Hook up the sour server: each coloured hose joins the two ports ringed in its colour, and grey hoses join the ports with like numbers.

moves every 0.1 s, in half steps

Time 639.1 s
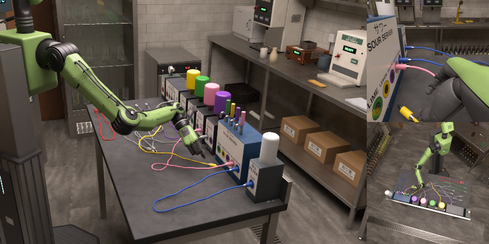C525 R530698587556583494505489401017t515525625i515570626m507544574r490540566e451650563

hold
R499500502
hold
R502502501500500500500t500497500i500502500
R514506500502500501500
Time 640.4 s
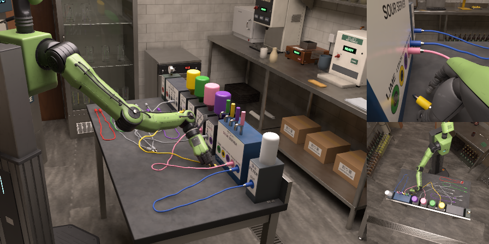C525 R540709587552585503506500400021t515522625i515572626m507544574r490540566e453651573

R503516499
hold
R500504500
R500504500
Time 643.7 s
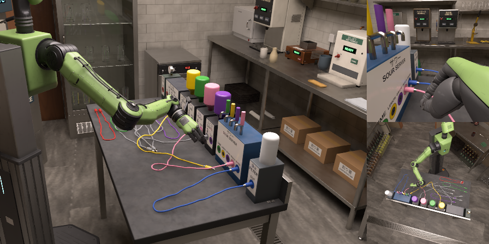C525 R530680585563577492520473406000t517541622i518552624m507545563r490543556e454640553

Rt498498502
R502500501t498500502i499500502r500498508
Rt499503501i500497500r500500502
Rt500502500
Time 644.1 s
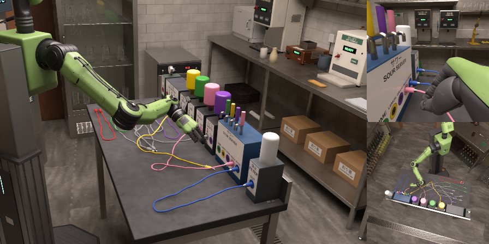C525 R530680585563577492521473406000t515540625i516553626m506544574r490540566e455639553

Rt500508497i501491497m500500499r500500499
R489500498t500504498i501495498
R476500493497502498500t500494500i500506500
R477500495t500486500i499515500m500500501r500500501
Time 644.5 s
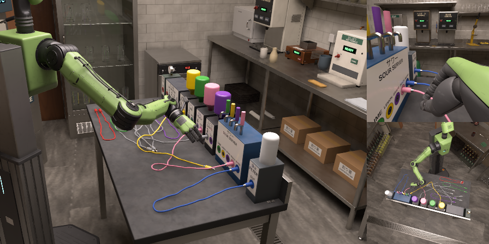C525 R526680585564577490520471406000t515538624i517554625m506544574r490540565e454639552

R489500498t500485500i498517500
hold
R500500500i499505500
hold
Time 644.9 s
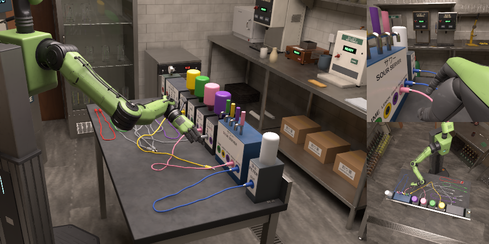C525 R526681584564576490520471406016t515525624i515569625m506544575r490540566e454639551

B500500503
B500500514
B500500526
R499500504 B500500529
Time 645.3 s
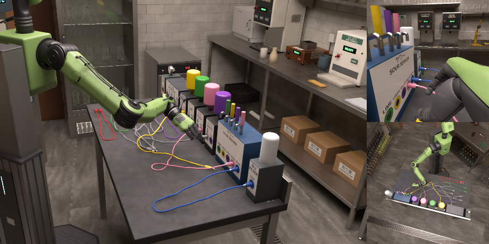C525 R526680594564577493525471407017t515525624i515569625m506544575r490540566e455639555

B500500519
R498500499
R501500496
hold
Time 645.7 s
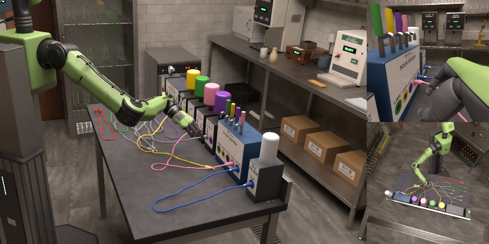C525 R526681597564577495527471408017t515525624i515569625m506544575r490540566e457639559

hold
hold
hold
hold
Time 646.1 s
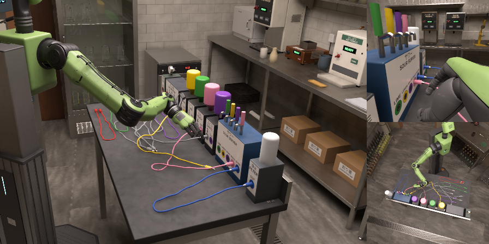C525 R526681597564577495526471408017t515525624i515569625m506544575r490540566e457639559

R499504490505508496500
R500510478507516493500
R500516471509522489500
R499520468512528489500
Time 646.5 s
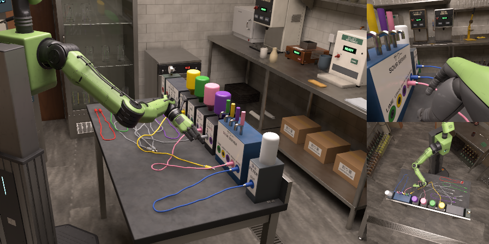C525 R526683592568573490513476404017t515525624i515569625m506544575r490540566e456640559

R501524469513532492500
R502528472512532493500
R500532478512532496500
R497536483511534498500
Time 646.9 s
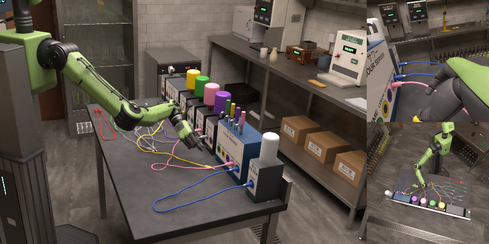C525 R527689587568571482491484402017t515525624i515569625m506544575r490540566e454645564

R493538493511532502500
R492538502510528507500
R492532509507520507500
R491526511506514506500
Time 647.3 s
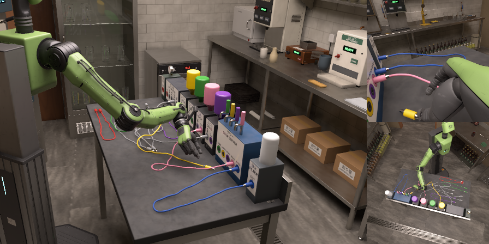C525 R524698587560576473470491405017t515525624i515569625m506544575r490540566e453651573

R494514506504508505500
R499504502
hold
R500500500500500500500
R501498498t500499500i500501500
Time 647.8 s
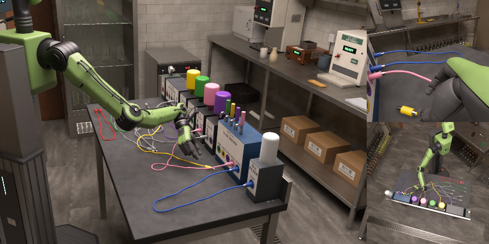C525 R524699587558577473467491406017t515525624i515569625m506544575r490540566e453652576

R515496496501500498500
R531494489502500497500
R543496485504498498500
R546500485504498498500
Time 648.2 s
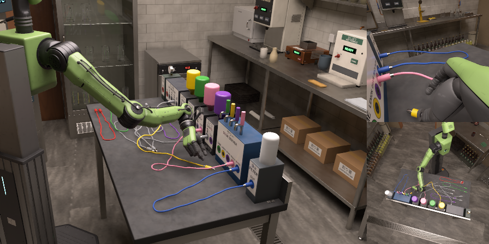C525 R531698585559576474468493406018t515524624i515570625m506544575r490540566e455650577

R535514487506498499500
R517528492507498500500
R505536496506498502500
R503536499506498502500
